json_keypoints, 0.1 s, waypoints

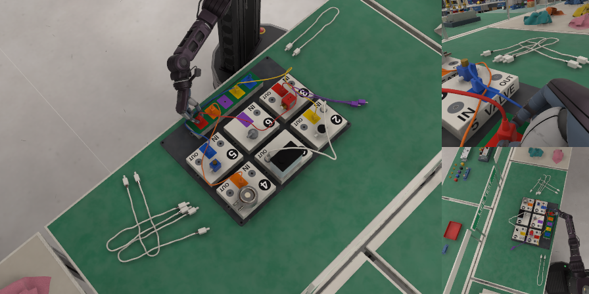R 99 -746 62, 70 -5 -71, -9 -100 -2, 5, tips 14 26 104, 13 50 105, 6 38 53, -8 36 47, -18 35 43. Base. Camera 606 -1396 1486, -24 37 -90, 89 45 -5
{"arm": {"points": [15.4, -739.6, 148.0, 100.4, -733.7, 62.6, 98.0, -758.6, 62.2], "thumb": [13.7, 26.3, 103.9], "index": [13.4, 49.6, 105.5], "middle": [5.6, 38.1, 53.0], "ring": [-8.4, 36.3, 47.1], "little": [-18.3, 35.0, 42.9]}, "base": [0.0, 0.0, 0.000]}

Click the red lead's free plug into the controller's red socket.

{"arm": {"points": [15.8, -739.4, 144.2, 100.4, -735.4, 58.5, 98.5, -755.3, 58.1], "thumb": [13.7, 42.3, 98.9], "index": [16.4, 32.6, 98.5], "middle": [5.6, 38.1, 52.9], "ring": [-8.5, 36.5, 47.0], "little": [-17.5, 34.0, 43.8]}, "base": [0.0, -0.5, 0.000]}
